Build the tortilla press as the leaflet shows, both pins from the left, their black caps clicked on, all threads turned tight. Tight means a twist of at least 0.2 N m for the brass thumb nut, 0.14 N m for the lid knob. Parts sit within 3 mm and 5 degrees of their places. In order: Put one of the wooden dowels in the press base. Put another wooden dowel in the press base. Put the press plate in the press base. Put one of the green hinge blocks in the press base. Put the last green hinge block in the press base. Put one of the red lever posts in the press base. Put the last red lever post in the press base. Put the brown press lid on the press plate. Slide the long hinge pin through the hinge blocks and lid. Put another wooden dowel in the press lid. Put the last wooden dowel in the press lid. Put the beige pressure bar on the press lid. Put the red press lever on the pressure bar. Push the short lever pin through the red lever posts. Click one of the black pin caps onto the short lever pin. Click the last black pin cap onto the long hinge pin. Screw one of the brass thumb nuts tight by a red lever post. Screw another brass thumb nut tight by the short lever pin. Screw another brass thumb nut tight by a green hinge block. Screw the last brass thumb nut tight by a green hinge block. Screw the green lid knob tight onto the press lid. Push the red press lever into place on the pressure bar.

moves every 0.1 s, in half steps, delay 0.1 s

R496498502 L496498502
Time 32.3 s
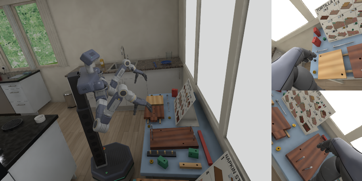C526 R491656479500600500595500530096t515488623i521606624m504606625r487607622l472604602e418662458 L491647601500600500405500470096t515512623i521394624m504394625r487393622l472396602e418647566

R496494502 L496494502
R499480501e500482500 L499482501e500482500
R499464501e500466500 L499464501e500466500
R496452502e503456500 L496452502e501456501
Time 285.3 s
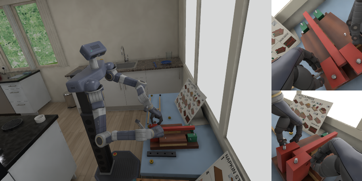C526 R513693459503587550589475538000t515542624i523551625m506550625r490541560l479540554e421681445 L514696493483599499402483509026t515474624i523433625m507433625r490460562l479461557e490648575

L499498527501498501500r500500504l500500502
L498498540l500500501
L498496545503498500500l500500501
L498496545503498500500e504500534
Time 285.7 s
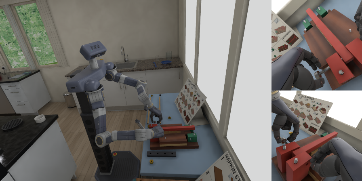C526 R513692459503587550589475538000t515542624i523551625m506550625r490541560l479540554e421681445 L514695500483598500402483508026t515474624i523433625m507433625r490460566l479461559e491649580

L498498540503498500500
L498498528
L498498514
hold
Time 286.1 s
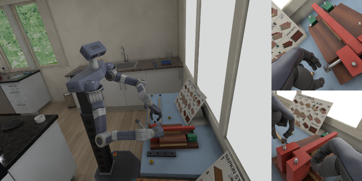C526 R513692459503587550589475538000t515542624i523551625m506550625r490541560l479540554e421681445 L514695506483598501402483507026t515474624i523433625m507433625r490460566l479461560e491649585

hold
Lt500495500i500505500m500505500
hold
Lt500495500i500505500m500505500
Lt500496500i500505500m500505500
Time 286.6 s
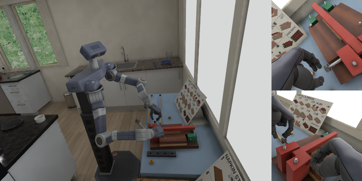C526 R513693459503587550589475538000t515542624i523551625m506550625r490541560l479540554e421681445 L514695506482598501402482507018t515470624i523437625m507437625r490460566l479461560e491649585

Lt500496500i500505500m500505500
Lt500496500i500505500m500505500
Lt500496500i500506500m500505500
Lt500495500i500506500m500505500
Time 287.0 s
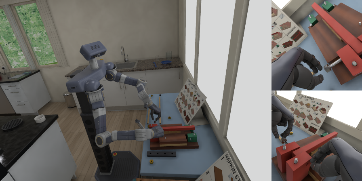C526 R513692459503587550589475538000t515542624i523551625m506550625r490541560l479540554e421681445 L514695506482598501402482507008t515465624i524443626m507443625r490460566l479461560e491649585

Lt500495500i500506500m500506500
Lt500495500
Lt500495500
Lt500496499i499503499m499503499
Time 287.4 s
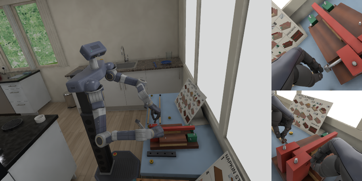C526 R513692459503587550589475538000t515542624i523551625m506550625r490541560l479540554e421681445 L514695506482598501402482507000t515460625i524449626m507449626r490460566l479461560e491649585

Lt500493497i499504498m499504498r500500499l500500499
Lt500495498i499503499r500500497l500500497
L498500496t500496499m500502499
L497500483r500500497l501500497
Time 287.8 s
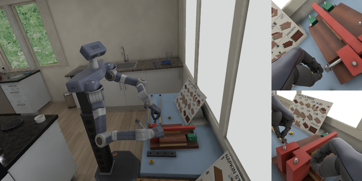C526 R513692459503587550589475538000t515542624i523551625m506550625r490541560l479540554e421681445 L514695505482598501402482507000t515459624i523450626m506450625r490460563l478461557e491649585

L498498473r500499498l500499498
L496498469t500497499i500502499l500499499
L496498469
L495498470r499500501
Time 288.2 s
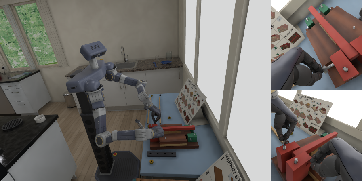C526 R513693459503587550589475538000t515542624i523551625m506550625r490541560l479540554e421681445 L514695499482598502402482507000t515459625i524450626m506450625r490459561l478460555e491649580

L495498476t500496498
L497498483r499500500
L500496497r500500499
L500494514
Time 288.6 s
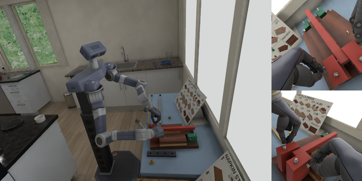C526 R513693459503587550589475538000t515542624i523551625m506550625r490541560l479540554e421681445 L513695495482598501402482507000t515459624i524450625m506450625r490459562l478460556e491648574

L502482521l501500499e506492517
L505466518e512478511
L506456511e510478504
L504460507e507482498
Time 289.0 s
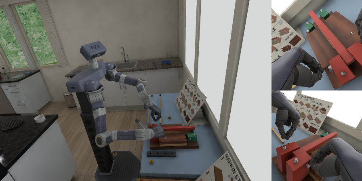C526 R513692459503587550589475538000t515542624i523551625m506550625r490541560l479540554e421681445 L515690498483598501402483507000t515459624i524450625m506450625r490459561l479460555e492646577

L503472503
L500486503
hold
hold
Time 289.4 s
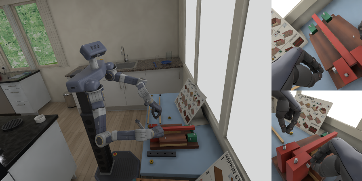C526 R513693459503587550589475538000t515542624i523551625m506550625r490541560l479540554e421681445 L515685498482598501402482507000t515459624i524450625m506450625r490459561l479460555e493643577

hold
R497488486
R495478470
R496476466
R496480472
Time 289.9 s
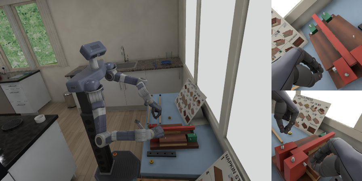C526 R513689454503587550589475538000t515542624i523551625m506550625r490541560l479540554e422679442 L515685498482598501402482507000t515459624i524450625m506450625r490459561l479460555e493643577

R497488483
hold
hold
hold
hold
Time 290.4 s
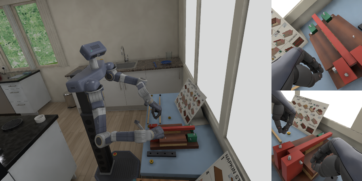C526 R513688451503587550589475538000t515542624i523551625m506550625r490541560l479540554e422678441 L515685498482598501402482507000t515459624i524450625m506450625r490459561l479460555e493643577

Ri500498500
Rt500497501i501506502m500497498r499500500
Rt500482503i502522504m499489484r499500501l500500501
Rt498461502i498541502m498487466r500500502l500500502
Rt499460501i494544498m500495457l500500503
Rt501466497i491532495m501504467r500500502l500500503
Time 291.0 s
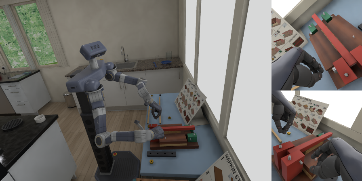C526 R513688451503587550589475538028t514516627i524581629m505537599r490541561l478540556e422678441 L515685498482598501402482507000t515459624i524450625m506450625r490459561l479460555e493643577

Rt501479496i493517495r500500502
Rr500500502l500500502
Rm500501499r500500502
Rr500500502
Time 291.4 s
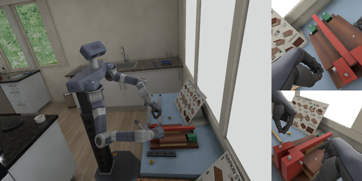C526 R513688451503587550589475538069t515489623i516603625m506543575r490541564l478540559e422678441 L515685498482598501402482507000t515459624i524450625m506450625r490459561l479460555e493643577

Rt500499500l501499501
Rr500499501
hold
R497496503t500502501i499498501 L499498504
R497478503t500510501i499489501 L498496520
R499456504t500511501i499488501 L495492543499502499500
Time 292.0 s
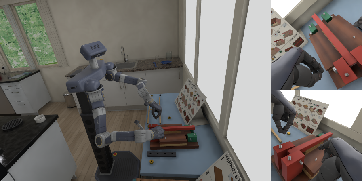C526 R513687451503587550589475538069t515489623i515602625m506543575r490540566l479539560e422678441 L515685498482598501402482507000t515459624i524450625m506450625r490459561l479460555e493643577

R500430511t500513501i500488500 L495486569500502497500
R501414523497500500500i500490500e518472467 L492482589500504497500e498508581
R503440552490500499500i500490500 L492480598498506496500e492506592
R508484585486500498500t500503498i500489500 L491480602500506494500e484506595
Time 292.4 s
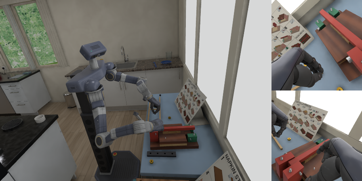C526 R513673455503588548589476538046t515504626i515586626m506543575r490540566l479539560e425674436 L515682514485599501402485509000t515459624i524450625m506450625r490459561l479460555e493645590

R511518602484500496500t500508499i500489499 L491480602501504496500e477506591
R510530603482500496500t500510500i500490500 L493480601500504497500e468506591
R510536603482500496500t500511500i500495500 L493480601500506497500e460506594
R511536602482500496500t500511500i500496500 L493480601500506497500e453504593
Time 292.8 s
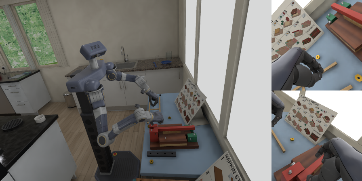C526 R516677475505593536589479541032t515512624i515573625m506543575r490540566l479539560e427677441 L514678536488599501402488513000t515459624i524450625m506450625r490459561l479460555e488647611

R508536602482500496500t500510500 L491480599500504497500e446502589
R508534602482500496500t501503500i501492499m500500499l500501499 L491480599501504496500e437502586
R511536602484500496500t501500500i500499500 L493480601500504494500e427502580
R510536600484500496500t500504499i500496499 L493480601500506497500e418504574
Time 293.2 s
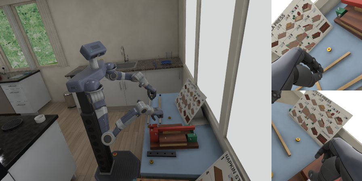C526 R519685497507597523588483544020t515521625i516568625m506543574r490540566l479539559e431680447 L513674558491600501402491517000t515459624i524450625m506450625r490459561l479460555e476648631

R510536600482500496500t499502500i499503500m500501501 L493480601500506497500e414502567
R510536600482500496500l500500501 L491480599500504494500e409502557
R511536599483500495500 L492478598500504494500e408504548
R511536599483500495500 L492478598500506497500e409502538
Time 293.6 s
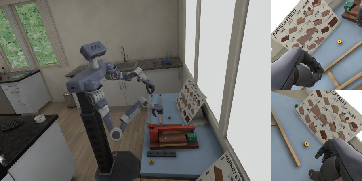C526 R522695521509599508588488546020t515522624i515571625m506544575r490540566l479539560e444679454 L512669582495600501402495521000t515459624i524450625m506450625r490459561l479460555e452649649

R511536599482500496500 L491480599500506497500e410502528
R510536600483500498500 L491482599501504496500e414504520
R509536597484500496500 L492480595500504494500e425504512
R508534593484500496500 L492480589498504496500e438502507
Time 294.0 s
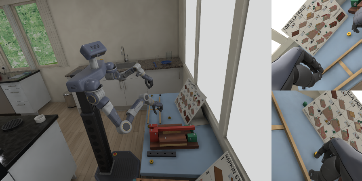C526 R525702540511599497588492548020t515522624i515571625m506544575r490540566l479539560e455675463 L511665601498600501403498524000t515459624i524450625m506450625r490459561l479460555e437649654

R506528575487500496500 L493484574500504497500e455500504
R504520554491500497500 L494488552e473498502
R502510527496500499500 L496492527501502499500e487498502
hold
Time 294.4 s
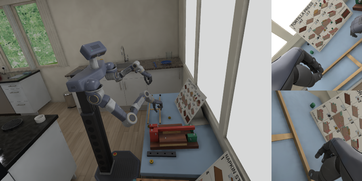C526 R527708555512598487588495548020t515522624i515571625m506544575r490540566l479539560e465670476 L510662616500600500404500527000t515459624i524450625m506450625r490459561l479460555e426650655

hold
hold
hold
hold
hold
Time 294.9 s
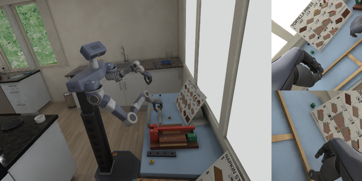C526 R527708555513598487588495548020t515522624i515571625m506544575r490540566l479539560e466670477 L510662616500600500404500527000t515459624i524450625m506450625r490459561l479460555e425649655

R498500496 L497500494
hold
hold
hold
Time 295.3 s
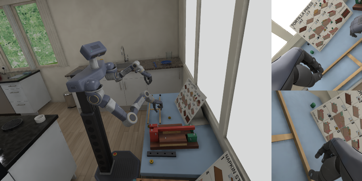C526 R527708555512598487588495548020t515522624i515571625m506544575r490540566l479539560e466670477 L510663616500600500404500527000t515459624i524450625m506450625r490459561l479460555e425650655

hold
B500501500
B500506500
B500513499
B501521499
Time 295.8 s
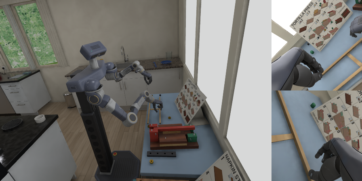C526 R527708556513598488588495548020t515522624i515571625m506544575r490540566l479539560e466670480 L510662617500600501404500527000t515459624i524450625m506450625r490459561l479460555e426650657

B501529499
B501537499
B501543498
B502548498
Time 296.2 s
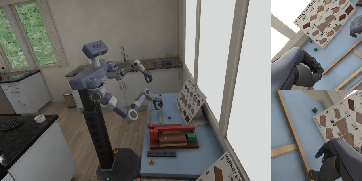C526 R529708569512598488588495548020t515522624i515571625m506544575r490540566l479539560e468670495 L512663630500600500404500527000t515459624i524450625m506450625r490459561l479460555e428650672

B502552498
B502556497
B501559497
B501561497
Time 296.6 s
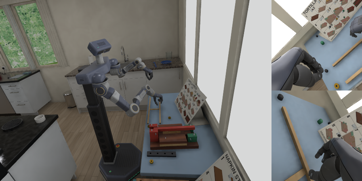C526 R532708589512598487588495547020t515522624i515571625m506544575r490540566l479539560e470670512 L516663650500600500404500528000t515459624i524450625m506450625r490459561l479460555e431650690

B502561498
B502561498
B502560497
B502557497
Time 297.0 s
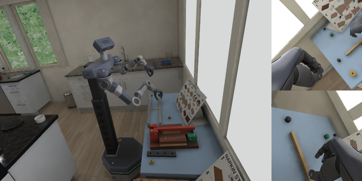C526 R536708615512598487588495547020t515522624i515571625m506544575r490540566l479539560e473670538 L520663676500600500404500529000t515459624i524450625m506450625r490459561l479460555e436650716

B502554498
B501550498
B501545498
B501538498
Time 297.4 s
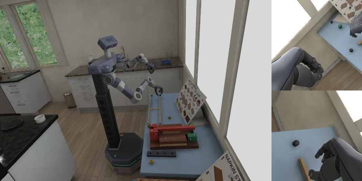C526 R540708637512598487589495546020t515522624i515571625m506544575r490540566l479539560e476670561 L524663699500600500404500529000t515459624i524450625m506450625r490459561l479460555e440650740

B501532498
B501525499
B501518499
B500509500
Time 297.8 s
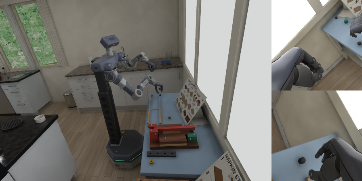C526 R542708652512598487589495545020t515522624i515571625m506544575r490540566l479539560e478670576 L527663714500600500405500530000t515459624i524450625m506450625r490459561l479460555e444650755

hold
hold
hold
hold
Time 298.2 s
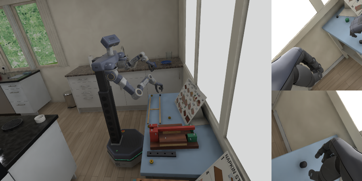C526 R542708653512598487589495545020t515522624i515571625m506544575r490540566l479539560e478670577 L527662714500600500405500530000t515459624i524450625m506450625r490459561l479460555e443650756

hold
hold
hold
hold
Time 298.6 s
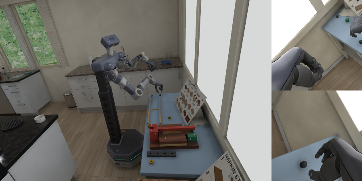C526 R542708653512598487589495545020t515522624i515571625m506544575r490540566l479539560e478670577 L527663715500600500405500530000t515459624i524450625m506450625r490459561l479460555e443650756

hold
hold
R499514504
R499526510
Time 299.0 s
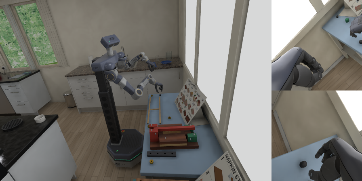C526 R542708653512598487589495545020t515522624i515571625m506544575r490540566l479539560e478670577 L527663714500600500405500530000t515459624i524450625m506450625r490459561l479460555e443650756

R499518507
hold
hold
hold
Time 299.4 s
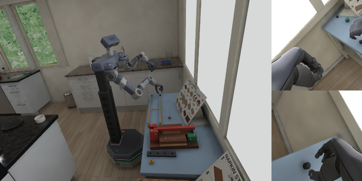C526 R542711655512598487589495545020t515522624i515571625m506544575r490540566l479539560e478671579 L527663715500600500405500530000t515459624i524450625m506450625r490459561l479460555e443650756

hold
R496516499
R496530499499502499500t500505500i500497500
R497536497i500496500
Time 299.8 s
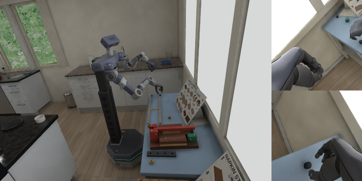C526 R542715654512598486589495545019t515523625i515571625m506544575r490540566l479539560e477672579 L527663715500600500405500530000t515459624i524450625m506450625r490459561l479460555e443650756

R499530499t500505500
R499518499t500505500i500496500
Rt500505500i500496500
Rt500504500i500496500
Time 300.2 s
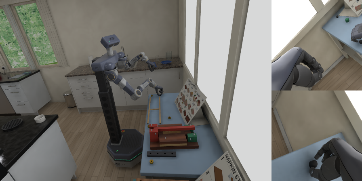C526 R542719655512598486589495545011t515529625i515567625m506544575r490540566l479539560e476673579 L527663715500600500405500530000t515459624i524450625m506450625r490459561l479460555e443650756

Rt500505500i500496500
Rt500505500i500496500
Rt500502499i500498499
Rt501507498i501492498m500500498r500501499l500500498
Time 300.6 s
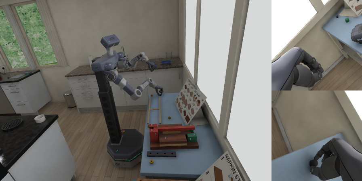C526 R542719655513598486589495545007t515533625i515564626m506544575r490540566l479539560e476673579 L527663715500600500405500530000t515459624i524450625m506450625r490459561l479460555e443650756

Rt501512496i502487496m500500497r500500497
Rt501514495i502487496l501500497
R497496497t501515495i502486496m500500497r500500497
R497480497m500500497r500500497l501501498
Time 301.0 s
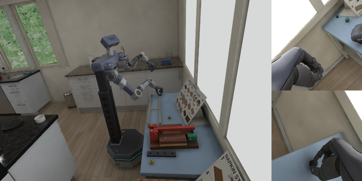C526 R542719655512598486589495545005t515533624i515563625m506544572r490540563l479540557e476673579 L527663715500600500405500530000t515459624i524450625m506450625r490459561l479460555e443650756

R499464499m500500497r500500497l501500498
R499458499m500500497r500500497l500500498
R499462499
R499476499m500500497r500501497l500500498
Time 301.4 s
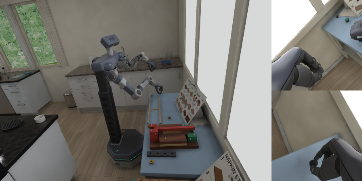C526 R542712654513598486589495545005t515534624i515563625m506544568r490540560l479540555e477672579 L527663715500600500405500530000t515459624i524450625m506450625r490459561l479460555e443650756

hold
Rm500500497l500501498
hold
R498496496503500500500m500500497r499501499l500501498e504496493 L498500496497500500500t500496499
R498482484511504503500 L501508482490498502500t500501500i500497500m500497500r500500501l500500501
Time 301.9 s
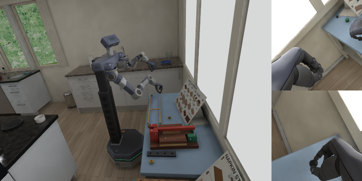C526 R542710655512598486589495545005t515534624i515563625m506544565r490541557l478541552e478671579 L527663715500600500405500530000t515459624i524450625m506450625r490459561l479460555e443650756

R501466470521508507500 L506516464480496503500t500510501i501488501m500488501r500500502l500500502
R502458460527510509500m500501499r500501499l500501499 L510522452470496505500t500516500i501483500m500483500r500499503l500500503
R502454458529512511500 L511526445466496506500t500515500i500485500m500484500r500499503l500500502
R502454458531512511500 L511530442466496506500t500509500i499491500r500500502l500500502
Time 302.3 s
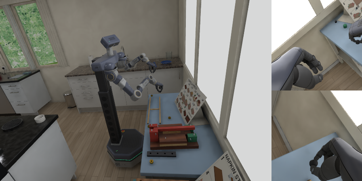C526 R542705650508600499592493539005t515534624i515563625m506545563r490542557l478541551e475673573 L528666708498599486404502528012t515467624i525440626m506440626r490459563l478460557e445655753

R502454458531512511500 L511530445465494505500i499496500
R500454456531512511500 L511530445465494505500m500499500r500501501e498542468
R499454458530512512500 L511530445466496504500r500501501l500501501
R500454459530512512500 L511530445468496505500
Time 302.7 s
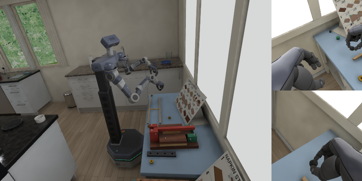C526 R543695642502597522595492529006t515534624i515563625m506545562r490542556l478542551e469676567 L531673695494592460403503523030t515476624i524431626m506430625r490459565l478460559e445665746

R502456458531512511500 L511528445466496506500l501501501
R500456456531512511500 L510526452470496505500
R499456458530512512500e484504482 L506520462477496503500
R499462463527510509500e488502483 L501510479487498502500
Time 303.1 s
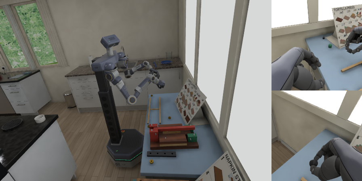C526 R543683632497588547598495517006t515534624i515563625m506545562r490542556l478542551e463678562 L534679681491578438402504519030t515476624i524431626m506430625r490460566l479461560e444675735

R499468472523508508500 L498502493
R498482484
R498494493504502501500
hold
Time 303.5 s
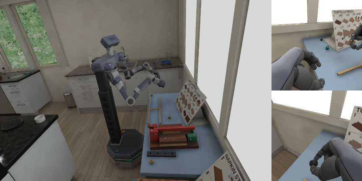C526 R543678628495581559599498511006t515534624i515563625m506545562r490542556l478542551e461678561 L534680679491575435402504519030t515476624i524431626m506430625r490460566l479461560e444676735

hold
hold
B500496500
B499490500
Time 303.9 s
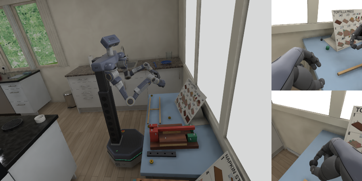C526 R543678628495581559599498511006t515534624i515563625m506545562r490542556l478542551e461679560 L534680679491575435402504519030t515476624i524431626m506430625r490460566l479461560e444676734

B498482500
B497475500
B497468500
B496461500
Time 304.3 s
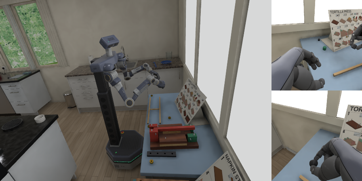C526 R541678620495581559599498511006t515534624i515563625m506545562r490542556l478542551e459679554 L532680671491575435402504519030t515476624i524431626m506430625r490460566l479461560e443676728

B496455500
B495450500
B495445500
B494440500
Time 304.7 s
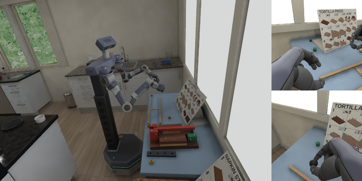C526 R537678599495581559599498511006t515534624i515563625m506545562r490542556l478542551e455679535 L528680651491575435402504519030t515476624i524431626m506430625r490460566l479461560e439676709

B494437500
B493434500
B493431500
B493430500
